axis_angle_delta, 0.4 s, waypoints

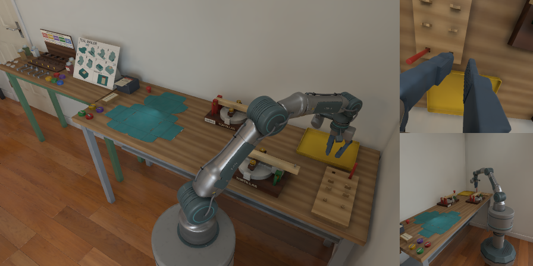R 597 -288 146, 0 1 -100, -4 100 1, 23. Base. Camera -457 -446 987, 59 51 -62, 64 -77 -2

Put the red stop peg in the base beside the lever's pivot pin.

position: 3.3 -9.7 -1.1; rotation: -0.43 -0.30 -0.85 1.0
base: 0.0 0.0 0.0
